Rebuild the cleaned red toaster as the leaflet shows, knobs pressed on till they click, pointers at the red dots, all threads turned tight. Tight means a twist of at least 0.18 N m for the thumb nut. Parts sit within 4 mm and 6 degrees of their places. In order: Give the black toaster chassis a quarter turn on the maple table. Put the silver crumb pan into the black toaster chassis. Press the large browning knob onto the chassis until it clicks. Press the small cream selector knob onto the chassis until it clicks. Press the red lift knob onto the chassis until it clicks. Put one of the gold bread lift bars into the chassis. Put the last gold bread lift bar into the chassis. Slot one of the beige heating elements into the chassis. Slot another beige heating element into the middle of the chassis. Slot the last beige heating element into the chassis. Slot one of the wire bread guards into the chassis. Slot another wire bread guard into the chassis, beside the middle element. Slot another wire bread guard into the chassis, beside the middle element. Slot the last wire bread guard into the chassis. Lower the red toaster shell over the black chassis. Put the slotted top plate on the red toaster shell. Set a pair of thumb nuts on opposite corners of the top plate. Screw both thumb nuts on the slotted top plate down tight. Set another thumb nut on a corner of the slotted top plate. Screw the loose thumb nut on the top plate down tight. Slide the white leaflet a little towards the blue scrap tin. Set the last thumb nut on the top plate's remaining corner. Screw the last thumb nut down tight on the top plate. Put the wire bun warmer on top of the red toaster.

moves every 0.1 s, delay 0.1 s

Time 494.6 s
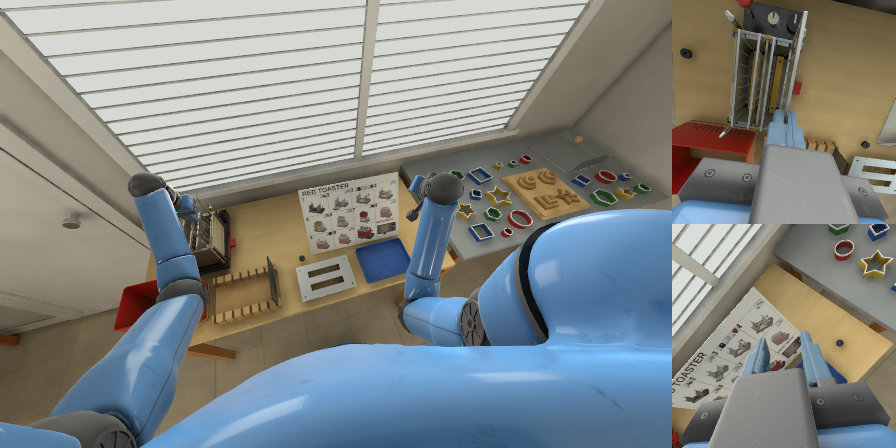C556 R567638379512573567591519464040e550651282 L372662367494597523596500526003e412628286

L500490499
hold
hold
hold
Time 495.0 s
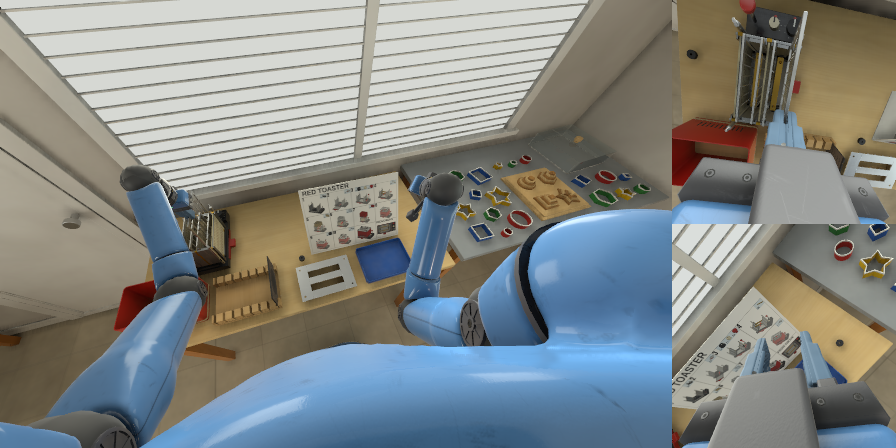C556 R567638379512573567591519464040e550651282 L372658367494597523596500526003e411627287

L500499500
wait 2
L500501498503500500500
L500502497505500501500
L500504497504500501500
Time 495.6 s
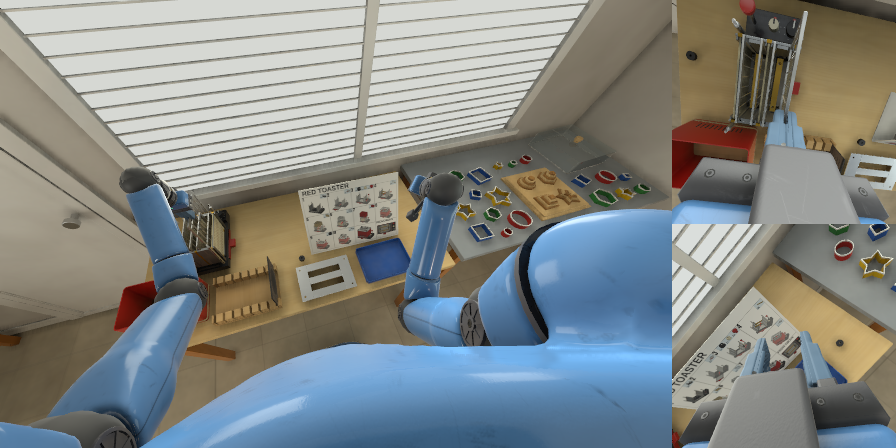C556 R567638379512573567591519464040e550651282 L372659367493596528597499526003e412629285

L501505498502500501500
L501505498
L501505498
L500505500499500499500
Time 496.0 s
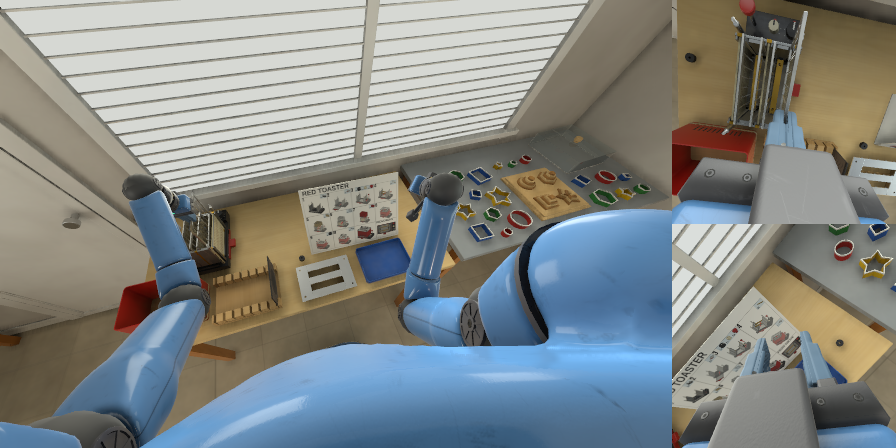C556 R567638379512573567591519464040e550651282 L372661366493595529597499526003e413631283

L499504502497500499500
L499505503495500499500
L499505503495500499500
L499504503
